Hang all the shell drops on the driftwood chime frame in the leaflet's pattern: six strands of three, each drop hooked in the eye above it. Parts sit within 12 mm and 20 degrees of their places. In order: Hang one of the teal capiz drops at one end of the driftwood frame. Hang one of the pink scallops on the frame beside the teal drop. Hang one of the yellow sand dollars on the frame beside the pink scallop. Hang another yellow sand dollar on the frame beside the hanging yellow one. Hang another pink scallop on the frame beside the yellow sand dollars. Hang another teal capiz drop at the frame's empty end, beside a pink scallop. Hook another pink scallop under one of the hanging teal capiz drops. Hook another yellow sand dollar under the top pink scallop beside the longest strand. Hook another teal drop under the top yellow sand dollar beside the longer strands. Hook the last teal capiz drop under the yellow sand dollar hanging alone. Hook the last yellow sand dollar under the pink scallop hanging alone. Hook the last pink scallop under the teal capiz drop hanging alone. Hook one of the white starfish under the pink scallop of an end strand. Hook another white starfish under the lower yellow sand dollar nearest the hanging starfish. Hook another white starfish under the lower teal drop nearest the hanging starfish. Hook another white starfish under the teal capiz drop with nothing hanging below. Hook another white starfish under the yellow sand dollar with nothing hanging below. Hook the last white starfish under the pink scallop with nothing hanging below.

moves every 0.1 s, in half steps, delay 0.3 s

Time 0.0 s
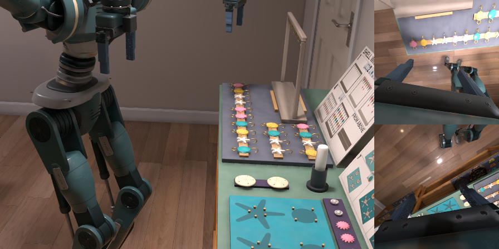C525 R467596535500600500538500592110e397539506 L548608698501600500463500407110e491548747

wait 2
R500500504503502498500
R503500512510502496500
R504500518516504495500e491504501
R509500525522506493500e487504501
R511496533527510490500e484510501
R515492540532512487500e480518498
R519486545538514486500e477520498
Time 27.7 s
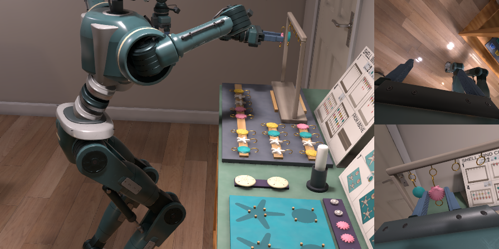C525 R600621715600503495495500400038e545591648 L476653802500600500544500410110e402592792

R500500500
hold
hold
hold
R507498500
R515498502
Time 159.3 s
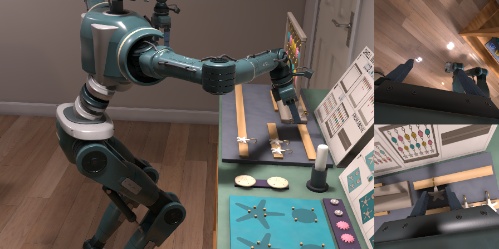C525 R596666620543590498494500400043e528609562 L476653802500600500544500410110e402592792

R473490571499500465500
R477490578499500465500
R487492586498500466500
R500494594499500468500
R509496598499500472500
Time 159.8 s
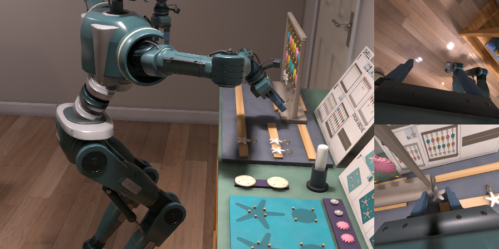C525 R589663640571571496495500400043e534607569 L476653802500600500544500410110e402592792

R515496599500500474500
R516496598500500474500e535506622
R516496598498500473500
R516496601498500473500
R516498601500500474500
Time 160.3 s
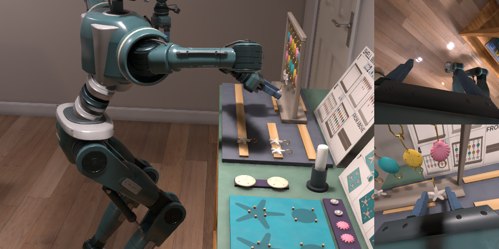C525 R591661669589545496495500400043e552607603 L476653802500600501544500410110e402592792

R516496598500500474500
R521496583499500475500
R526498564499498475500
R528498534498498482500
R527498509499500491500
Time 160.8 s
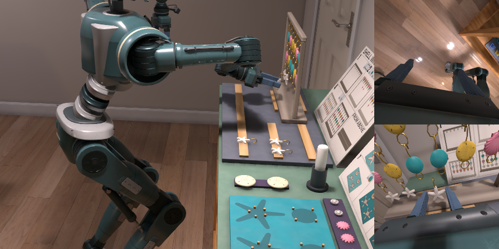C525 R596659696598521495494500400043e553613633 L476653802500600500544500410110e402592792

R518500498
hold
hold
hold
hold
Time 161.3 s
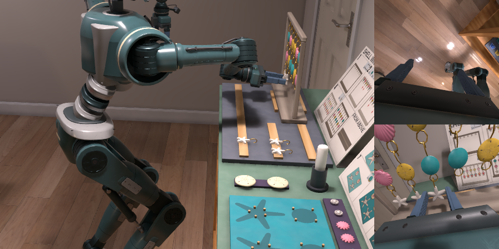C525 R601659700599513495495500400043e552615638 L476653802500600500544500410110e402592792

R506502499
R513502499
R518502498
R518502498
R516504499e499498503
R512508500e499500506
R504510500
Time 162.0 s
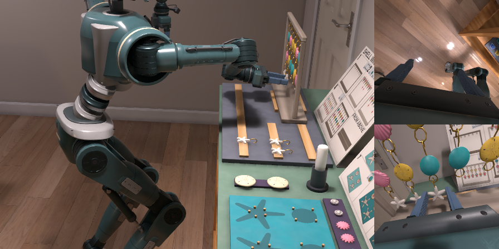C525 R604660700599513495495500400043e552615638 L476653802500600500544500410110e402592792

R498512501
R498510501
R498508501
R500504500
hold
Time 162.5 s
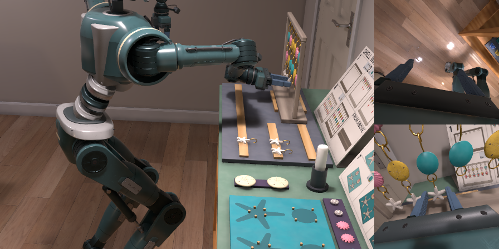C525 R606662700599513495495500400043e552616639 L476653802500600500544500410110e402592792

hold
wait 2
R500502500500500500510
R500502500500500500505
hold
hold
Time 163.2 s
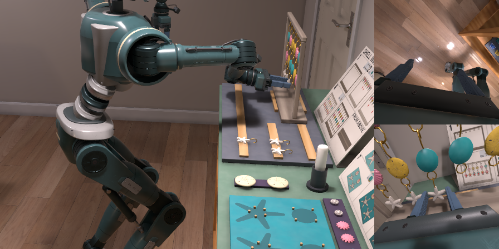C525 R606663700599512495495500400045e552617639 L476653802500600500544500410110e402592792

hold
hold
hold
hold
R484500501501500509500
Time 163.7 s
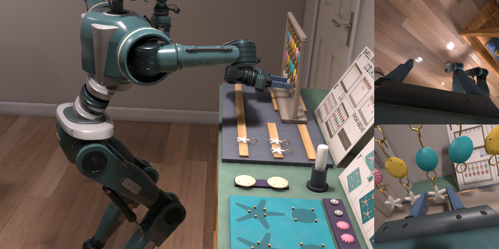C525 R606663700599512495495500400048e552617639 L476653802500600500544500410110e402592792

R467500497502500518500
R458500481501500525500
R456502459500500531500
R466502430501498532500
R477502406502500529500
R482502396501500528500e497472389
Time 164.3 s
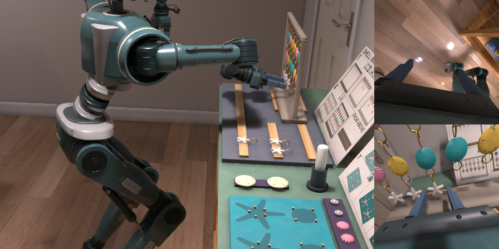C525 R598663697596527495495500400048e553613632 L476653802500600500544500410110e402592792

R482502396501500528500
R481502397502500529500
R481502397500500531500
R482502396499500529500
R482502396502500529500
